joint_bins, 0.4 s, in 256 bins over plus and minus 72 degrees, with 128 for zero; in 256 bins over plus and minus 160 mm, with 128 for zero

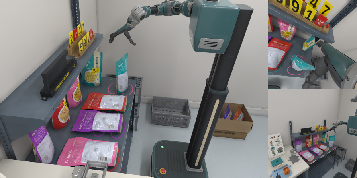R joints 57 67 -65 126 48 -80 74, 479 -214 345, -7 9 -99, 96 -26 -9, 96, tips 15 -36 107, 21 130 107, 4 130 108, -13 131 104, -31 125 83. Torso joints 791. Base. Camera 310 1050 850, 5 -83 -55, -99 -10 5

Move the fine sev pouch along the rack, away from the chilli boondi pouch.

142 129 106 126 123 131 136 255 128 128 128 128 128 128 128 128 128 128 128 128 128 128 128 128 128 128 128
